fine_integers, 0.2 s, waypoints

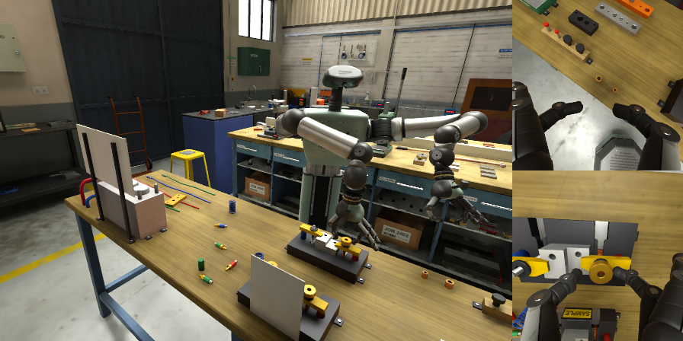R 611 -1 110, 0 0 -100, 39 92 0, 45, tips 0 -33 145, 23 103 129, 0 30 146, -23 102 129. L 588 334 188, 57 2 -82, 4 -100 0, 39, tips 0 30 129, 23 -101 131, 0 -28 131, -23 -103 129. Base. Camera 1435 -231 655, -93 -11 -35, -12 99 2
61054,-138,10991,-6265,-30781,37,4507,0,-3254,14512,2303,10251,12892,0,3023,14556,-2303,10244,12895,58768,33431,18845,-29878,-587,-9279,3941,0,2954,12894,2303,-10069,13095,0,-2757,13091,-2303,-10263,12893,0,0,0

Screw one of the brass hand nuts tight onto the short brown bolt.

60975,-119,11055,-2366,-31315,11,4586,0,-3345,14501,2303,10218,12926,0,3101,14656,-2303,10203,12925,58702,33472,18773,-29896,-697,-9227,3989,0,3034,12908,2303,-10338,12835,0,-2722,13071,-2303,-10180,12948,105,37,2
